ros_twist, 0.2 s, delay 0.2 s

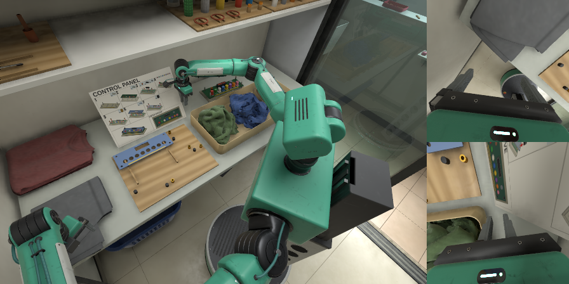R 650 -358 970, -1 0 -100, 89 -46 -1, 24. L 584 443 1021, 1 0 -100, 0 -100 0, 110. Base. Camera 180 417 1752, 20 -59 -78, -91 -40 6

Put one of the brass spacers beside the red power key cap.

right_twist: {linear: {x: 0.009, y: 0.229, z: -0.074}, angular: {x: 0.00, y: 0.00, z: 0.00}}
right_gripper: {position: 0.024}
left_twist: {linear: {x: 0.000, y: 0.002, z: -0.001}, angular: {x: 0.00, y: 0.00, z: 0.00}}
left_gripper: {position: 0.110}
cmd_vel: {linear: {x: 0.000, y: 0.000}, angular: {z: 0.00}}
